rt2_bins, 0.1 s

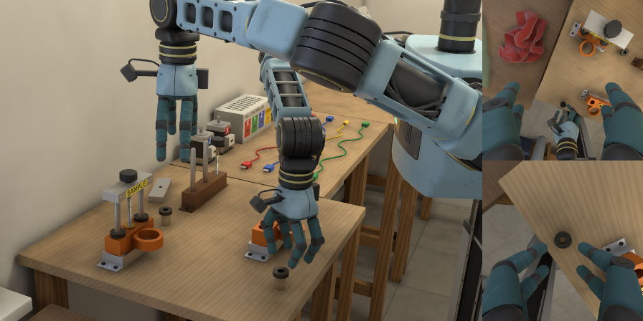R 321 98 921, 0 0 -100, 59 -80 0, 40, tips 19 -28 131, 19 29 131, -19 28 131, -19 -28 131. L 524 112 1130, 0 0 -100, 0 -100 0, 112, tips 19 66 131, 19 -66 131, -19 -66 131, -19 66 131. Base. Camera 404 1100 1477, 1 -93 -36, -100 -3 4

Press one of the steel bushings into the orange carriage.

0 128 128 128 128 128 128 163 128 128 128 128 128 128 128 128 128 128 128 128 128 128 128 128 128 128 0 128 128 128 128 128 128 128 128 128 128 128 128 128 128 128
